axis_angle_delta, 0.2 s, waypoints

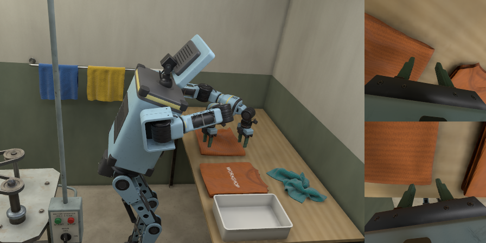R 392 126 887, -1 -1 -100, 25 -97 1, 53. L 621 120 889, 1 -1 -100, 24 -97 1, 53. Base. Camera -169 -1589 1981, 19 86 -47, 98 -16 11

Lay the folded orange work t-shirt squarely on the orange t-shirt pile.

right position: 0.6 -0.1 -0.7; rotation: 0.01 -0.02 -1.00 12.7
left position: 0.8 0.0 -0.7; rotation: 0.00 0.00 -1.00 12.6
base: 0.0 0.0 0.0
